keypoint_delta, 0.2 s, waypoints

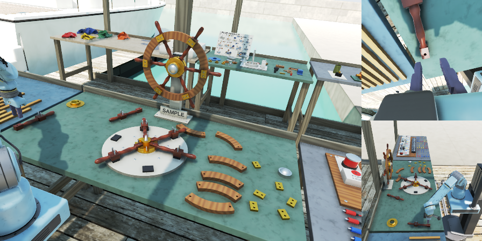R -731 570 1009, 0 100 -1, 88 -1 -47, 34. Base. Camera 651, 4 48 88, 100 -8 0

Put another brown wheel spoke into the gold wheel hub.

R494515500499501502499501503 B500500500
